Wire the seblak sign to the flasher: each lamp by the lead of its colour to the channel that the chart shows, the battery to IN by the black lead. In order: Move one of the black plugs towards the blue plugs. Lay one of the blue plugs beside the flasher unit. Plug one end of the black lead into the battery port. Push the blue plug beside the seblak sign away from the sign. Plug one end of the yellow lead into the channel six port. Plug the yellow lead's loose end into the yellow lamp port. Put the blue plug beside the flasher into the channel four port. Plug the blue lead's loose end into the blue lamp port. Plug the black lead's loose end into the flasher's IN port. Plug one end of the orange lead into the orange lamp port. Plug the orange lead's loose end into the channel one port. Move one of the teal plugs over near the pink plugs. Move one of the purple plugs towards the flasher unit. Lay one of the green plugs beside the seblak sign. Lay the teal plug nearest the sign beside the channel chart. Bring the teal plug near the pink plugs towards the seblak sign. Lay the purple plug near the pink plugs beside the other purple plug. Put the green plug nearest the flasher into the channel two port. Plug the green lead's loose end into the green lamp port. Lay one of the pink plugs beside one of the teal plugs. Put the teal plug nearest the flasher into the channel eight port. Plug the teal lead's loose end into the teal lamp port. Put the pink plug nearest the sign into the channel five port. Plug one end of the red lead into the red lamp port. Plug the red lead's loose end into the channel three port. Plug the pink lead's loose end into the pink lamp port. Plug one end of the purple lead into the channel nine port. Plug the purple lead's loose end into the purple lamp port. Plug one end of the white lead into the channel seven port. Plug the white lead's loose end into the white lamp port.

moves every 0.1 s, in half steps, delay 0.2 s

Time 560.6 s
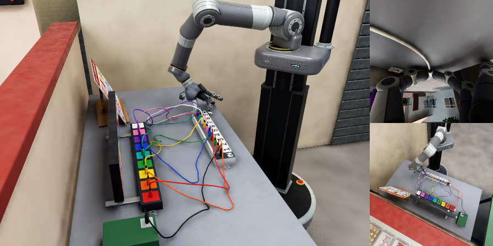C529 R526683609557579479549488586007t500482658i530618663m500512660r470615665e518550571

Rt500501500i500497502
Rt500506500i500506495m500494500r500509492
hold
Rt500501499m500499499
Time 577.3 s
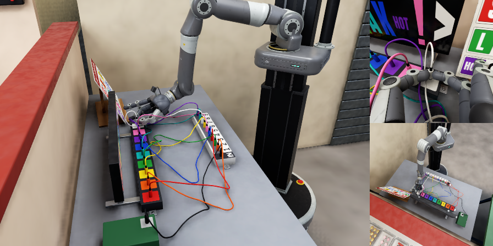C529 R441669563422539452448502585004t500485659i530607671m500512661r470593677e516546588

R503506501t500514491i500501499m500479487
Rt500516489m500476484
Rt500518488m500473481
Rt500520487m500471479
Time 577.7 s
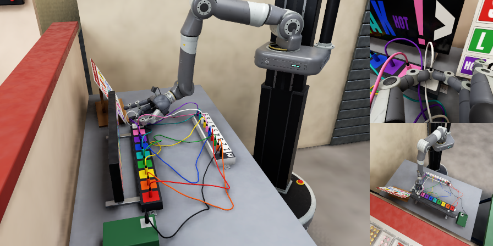C529 R441670563422539452448502585004t500485659i530605672m500512661r470594677e515546588

Rt500521485m500468476
hold
hold
R500508500
R500512500
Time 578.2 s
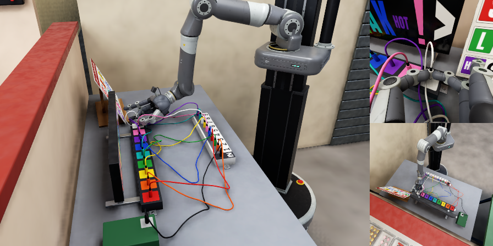C529 R441670563422539452448502585004t500485659i530603673m500512661r470594677e515546588

R503516501
R503518501
R502518499
hold
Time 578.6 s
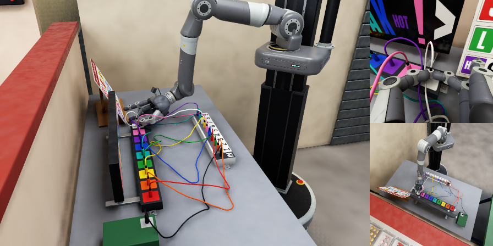C529 R441671563422539452448502585004t500485659i530603673m500512661r470594677e515548587

R503508501
R500506500
hold
hold
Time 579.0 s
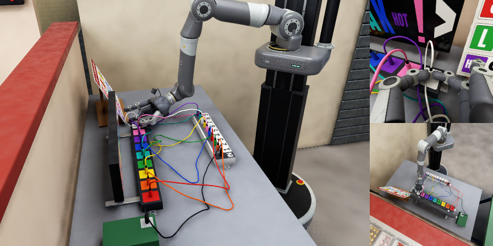C529 R441672563422539452448502585004t500485659i530603673m500512661r470594677e515548587

R500500500500500500500
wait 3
Rt500520486i500504498m500470478r500502499
Rt500511492i500506496m500482487r500512494
Rt500498497i500513491m500500496r500523486
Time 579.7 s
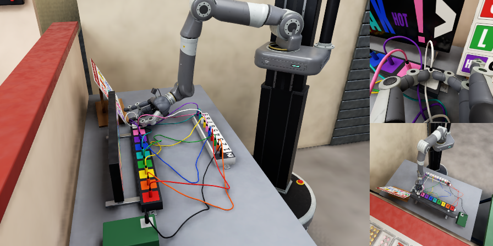C529 R441672563422539452448502585004t500485660i530603673m500512661r470594677e515548587

Rt500492499i500517487m500509499
Rt500490500m500511499r500516489
R500500500t500491500i500510492m500511501r500512491
Rt500496500i500505496m500505501
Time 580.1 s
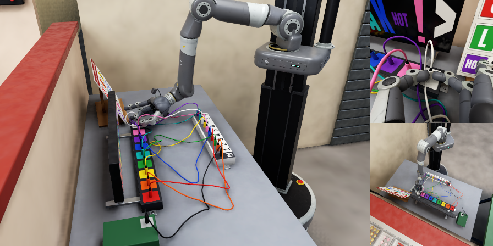C529 R441672563422539452448502585010t500481658i530617663m500515659r470615665e515548587

Ri500504496m500501500r500505496
Rt500501500m500499500
Ri500502498m500499500
Ri500504496
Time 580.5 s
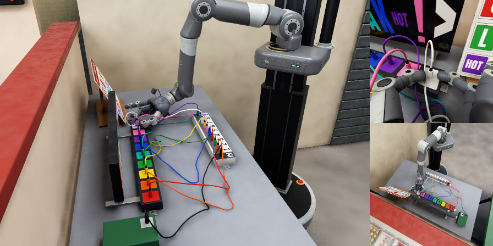C529 R441672563422539452448502585024t500475658i530623659m500522660r470625657e515548587

R503500501i500503497
R511498506i500504496
R522490514
R531482521
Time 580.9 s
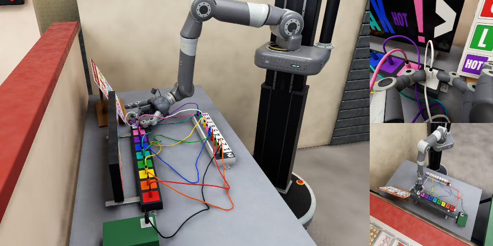C529 R442672563422539452448502585022t500476658i530621660m500522660r470624658e515548588

R537478529
R538470536
R535460544500500500500
R528446549
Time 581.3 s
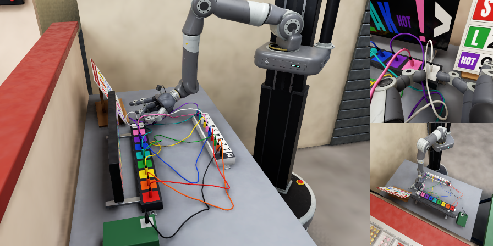C529 R449667568422539452448502586022t500476658i530621660m500522660r470624658e516542590

R523428547e524432533
R518414540
R514404531
R510404522
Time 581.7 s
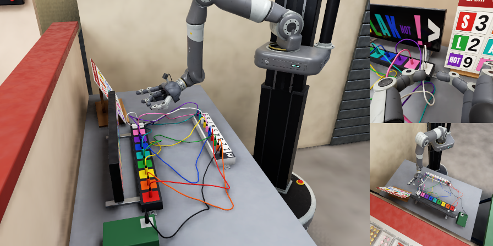C529 R455654578421539453449501586022t500476658i530621660m500522660r470624658e522527596

R506412513
R501428508
R502454504
R500476500
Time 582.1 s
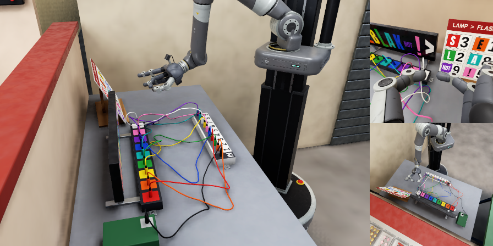C529 R457634583421539452449502586022t500476658i530621660m500522660r470624658e532510596

R497490499
hold
hold
hold
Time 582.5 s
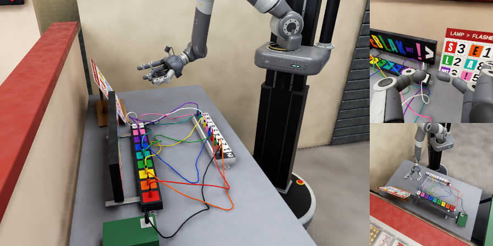C529 R457629583422539452448502586022t500476658i530621660m500522660r470624658e534508596

hold
hold
hold
hold
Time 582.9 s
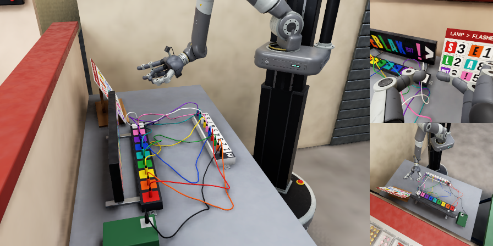C529 R457629583422539452448502586022t500476658i530621660m500522660r470624658e534508596

hold
hold
hold
hold
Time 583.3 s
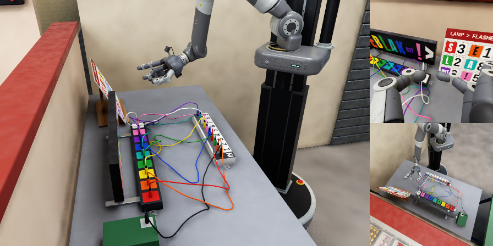C529 R457629583422539452448502586022t500476658i530621660m500522660r470624658e534508596

done
